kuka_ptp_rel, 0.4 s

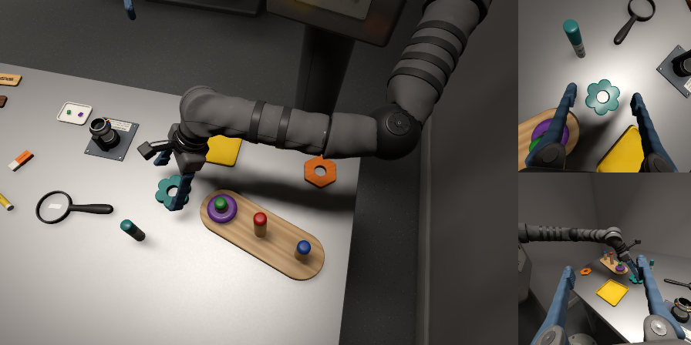R joints -56 37 69 138 -54 72 -88, 276 -328 1139, 58 81 -7, 82 -58 5, 124. L joints 76 1 -87 80 -145 80 17, 580 -192 913, 36 -34 -87, -68 -73 0, 110. Camera 783 142 1643, -39 -19 -90, -41 91 -1

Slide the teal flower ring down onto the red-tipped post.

L: PTP_REL {A1 -0.11, A2 -0.12, A3 -0.05, A4 -0.42, A5 0.09, A6 -0.28, A7 -0.14}
